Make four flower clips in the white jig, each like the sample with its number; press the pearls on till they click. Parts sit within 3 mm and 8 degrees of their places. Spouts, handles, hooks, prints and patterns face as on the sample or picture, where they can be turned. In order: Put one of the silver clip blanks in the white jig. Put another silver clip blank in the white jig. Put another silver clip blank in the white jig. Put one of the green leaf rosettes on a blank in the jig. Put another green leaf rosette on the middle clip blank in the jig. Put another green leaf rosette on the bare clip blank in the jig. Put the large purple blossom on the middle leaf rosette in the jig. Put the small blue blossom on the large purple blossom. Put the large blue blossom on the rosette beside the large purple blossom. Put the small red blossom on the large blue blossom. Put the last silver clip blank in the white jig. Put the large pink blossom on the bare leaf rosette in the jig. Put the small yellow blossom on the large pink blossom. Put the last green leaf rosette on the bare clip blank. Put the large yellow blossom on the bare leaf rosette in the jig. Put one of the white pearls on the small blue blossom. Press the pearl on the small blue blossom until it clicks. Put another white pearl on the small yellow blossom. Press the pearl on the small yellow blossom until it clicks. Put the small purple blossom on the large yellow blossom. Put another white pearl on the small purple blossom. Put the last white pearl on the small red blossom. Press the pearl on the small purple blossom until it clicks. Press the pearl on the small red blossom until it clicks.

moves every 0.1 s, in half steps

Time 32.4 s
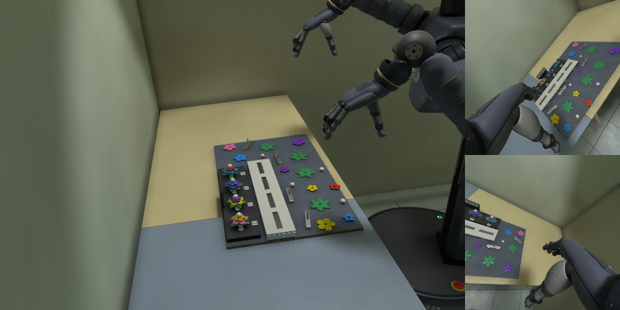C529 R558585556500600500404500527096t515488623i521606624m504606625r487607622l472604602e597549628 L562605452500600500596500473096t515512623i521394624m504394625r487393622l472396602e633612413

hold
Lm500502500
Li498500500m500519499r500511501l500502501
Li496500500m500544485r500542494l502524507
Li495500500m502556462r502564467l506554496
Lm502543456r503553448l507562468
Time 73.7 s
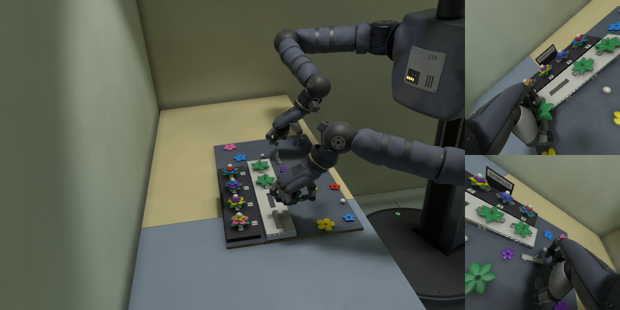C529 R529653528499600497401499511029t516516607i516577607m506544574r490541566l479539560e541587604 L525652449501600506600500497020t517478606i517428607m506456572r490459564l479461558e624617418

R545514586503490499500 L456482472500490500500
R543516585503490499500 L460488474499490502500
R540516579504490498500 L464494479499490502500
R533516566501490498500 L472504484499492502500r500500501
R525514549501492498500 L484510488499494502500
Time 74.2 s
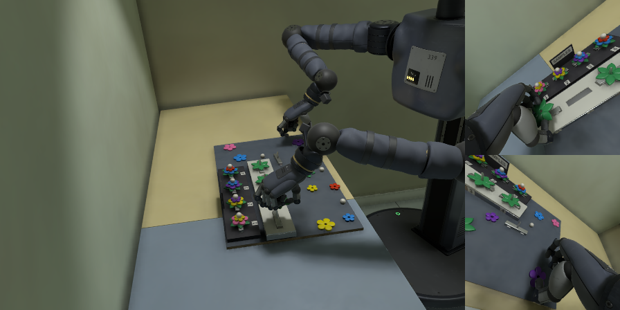C529 R541657551500600498400500501029t516516607i516577607m506544574r490541566l479539560e551589627 L514650443500600506600500507020t517478606i517428607m506456573r490459564l478461558e616614423

R517512531503494499500 L492512493500496500500
R509508517503496499500 L497510498
L498506499
R500502500
hold
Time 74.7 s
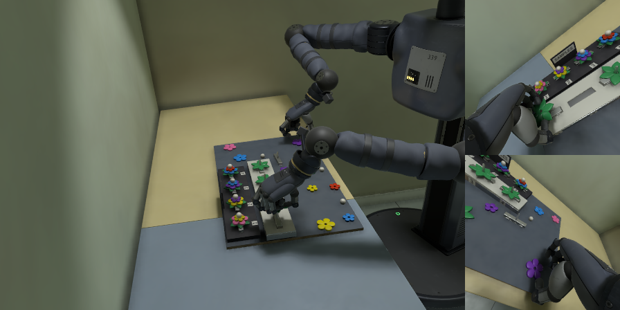C529 R543659554500600500400500498029t516516607i516577607m506544574r490541566l479539560e554589632 L514651442500600506600500508020t517478606i517428607m506457573r490459565l478461558e615615424

hold
hold
R500510500t500501500i500499500 L500506500500498500500
R500522500t500503500i500497500m500500498r500500498l500500498 L500512500500494500500
R500524500t500501500i500499500m500500501r500499500l500499500 L502514501
R500520500t500504499i500497500m500500499r500500498l500500499e497506494 L501514503
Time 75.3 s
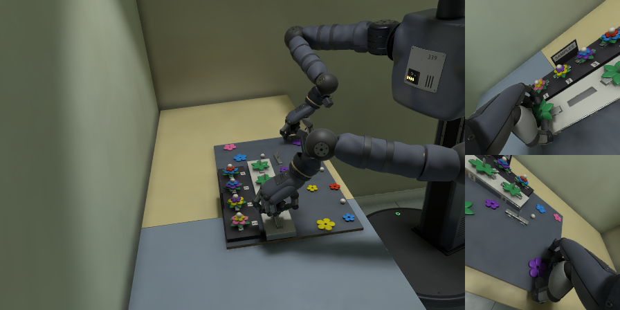C529 R543663554501600500400501498027t516518607i516575607m506544573r490540565l479539559e554591631 L514653442500600506599500511020t517478606i517428607m506457573r490459565l478461558e616616424

R500516500t501501500i500500501m500500501r500500501l500500501e495498493 L500522500
R500510500e498500496 L500528500
R500504500m500500501 L500524500
L500512500
L500504500
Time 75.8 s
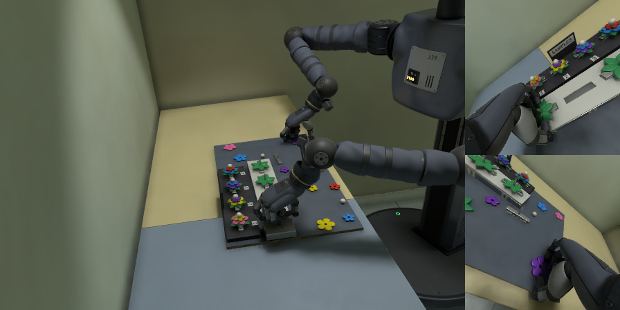C529 R543665554500600500400500499025t517519607i516575608m506544574r490540566l479539560e553591631 L514659442500600506599500511020t517478606i517428607m506457573r490459565l478461558e616618425

Ri500501500
hold
hold
Rt500505499i500495500 Lt500501500i500499500
Lt499503501i499497500m500500501l501500501
Lt499505501i499495500r500501501
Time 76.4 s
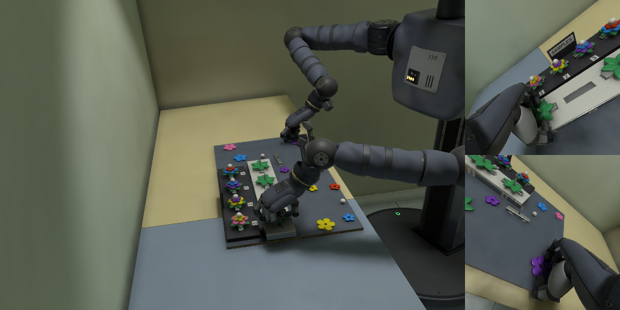C529 R543665554500600500400500499021t517522606i517572607m506544574r490540566l479539560e553591631 L514659442500600506599500511022t517479606i517427607m506457573r490459565l479461558e616618425

Ri500496500 Lt499505501i499495500m500500502l500500501
Lm500500501
Rt500498500i500499500
Rt500499500i500498500m500500499r500500499l500500499
Rt500501500i500496499m500500497r500500497l501500497
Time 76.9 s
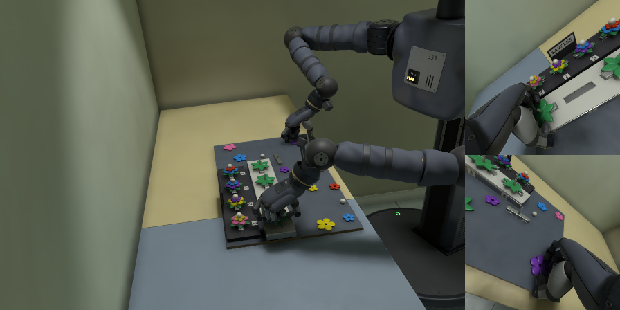C529 R543665554500600500400500499019t517522606i517569607m506544574r490540566l479539560e553591631 L514659442500600506599500511029t516484607i516422607m506457574r490460566l478461559e616618425

R500496500t500503500i501495499 L500496500
R498490496m500500497r500500497 L500490500
R492482486t500503499m500500497r500500497l500500497 L502480501500502500500
R485476470499502502500t500502499i500497499m500500497 L504472500500504500500
R477474452m500500497r500501498l500501498 L516470500500512500500
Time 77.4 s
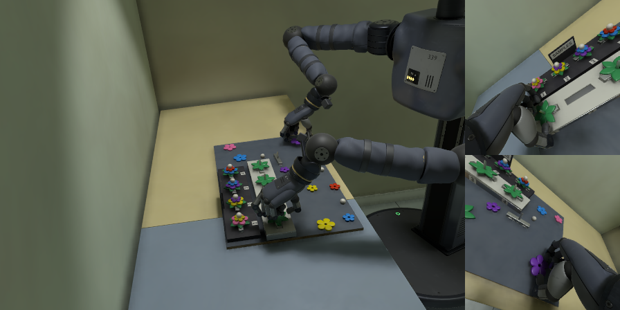C529 R541662552500600500400500499018t517523607i517568608m506544570r490540562l479539556e551590628 L514656442500600506600500510029t516484607i516422607m506457574r490460566l478461559e616617424

R468476435502502501500 L536474502499520502500
R460476421 L555482502497526501500
R456476412500502500500 L566492502498530499500e553496461
R452476407500504500500 L572502503498530499500
R451478406500504500500 L578508506498530499500
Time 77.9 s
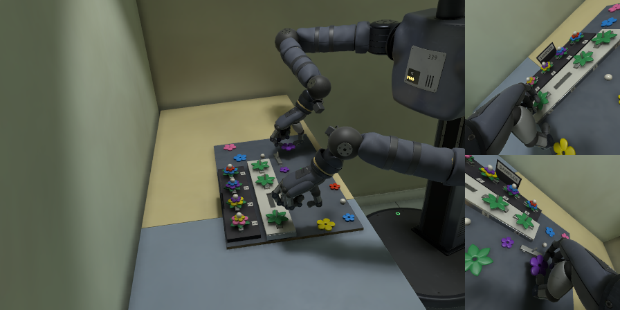C529 R530655529500600500400500502018t517523607i517568608m506544567r490541560l479540554e542587607 L529651443500600504599500485029t516484607i516422607m506457574r490460566l478461559e628616415

R451482406 L580510505498530499500
R451484406499502502500 L579512504498530499500
R452486407499504502500 L578516506500530500500
R452488407i501496499 L573520506500530500500
R455490414t500503498r499501499 L565518503498528499500
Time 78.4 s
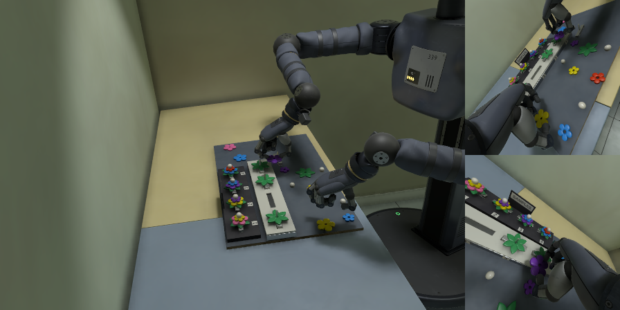C529 R516651503500600501400500504018t517523607i517568608m506544567r490541560l479540554e539587582 L550655445500600502591500458029t516484607i516422607m506457574r490460566l478461559e646617408

R463494425499502502500i501495498m500501499l500501499 L554518503498524499500
R471500443m500501498r500501498 L537516503499520502500
R479504465499502502500l500501498 L524512502499516502500
R489504482 L511508502500510500500
R496502495t499502499i500496499 L503504502
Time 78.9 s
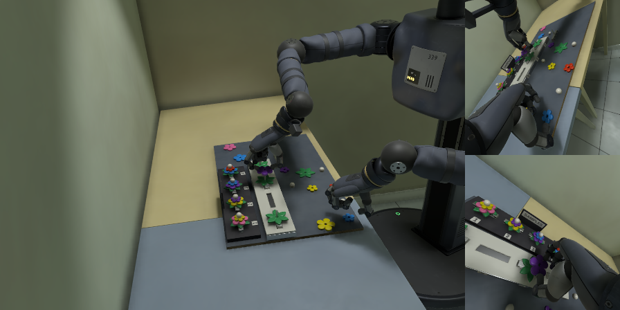C529 R509651489500600501400500506018t517523607i517569608m506545565r490542558l478541553e540588568 L559659445500600500582500443029t516484607i516422607m506457574r490460566l478461559e653617406

Rt499501499m500500501l500499501
R499500502r500500501
Rm500499502l501499502
Rr500499502
R500500500 L500500500
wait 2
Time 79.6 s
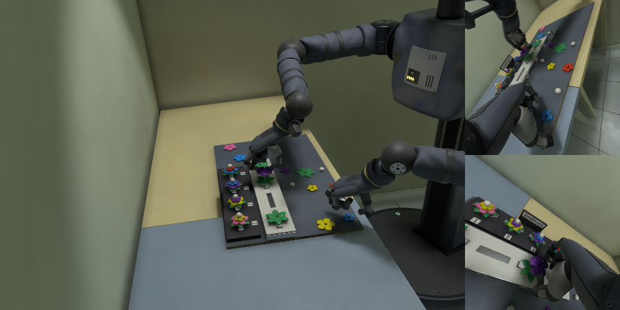C529 R509651489499600500400499506018t517523607i517568608m506544567r490541560l479540554e540588568 L560659445500600500582500443029t516484607i516422607m506457574r490460566l478461559e653617406

R500506500498502499500 L501504498t501496499i501505500
R500514500498504499500 L501508498
R500514500500504500500 L500514500498500499500t501494499i501505500
R500512500 L500518500i500503500
R500516500 L500518500i500502500
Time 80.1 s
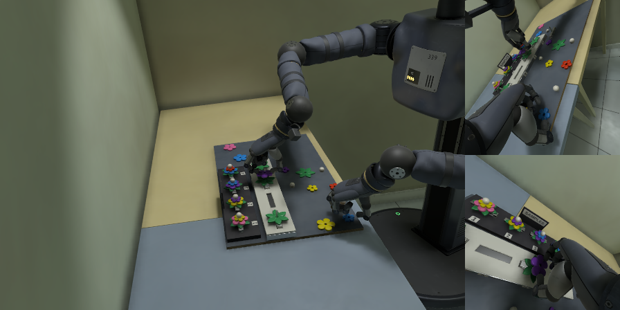C529 R509654489500600500400500508018t517523607i517568608m506544567r490541560l479540554e541589567 L560662445501600500582499443020t517478606i517428608m506457574r490460566l478461559e653618407

R500520500 L499518502t500501500i500501500
R499516502 L499514502t499501500i500503499m500500499r500500499l501500499
R499510502 L500510500t500499500i500501500m499500500r500499500l501500500
Li500502500m500500499
Li500499501m500500501r500500501l500500501
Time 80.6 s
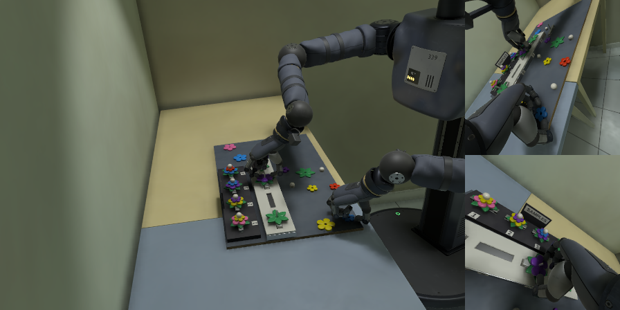C529 R509657489500600500400500508018t517523607i517568608m506544567r490541560l479540554e541591566 L560665445500600500582500443018t517477606i517430607m506457574r490459566l479461559e654619407

hold
Li500498501
Ri501497499 Lt500496500i500503501
Rt500501500i500499500 Li500504500
Rt500499500i500501500 Lt500496500i500505500
R500502500t500497500i500502500 Lt501497500i501505500
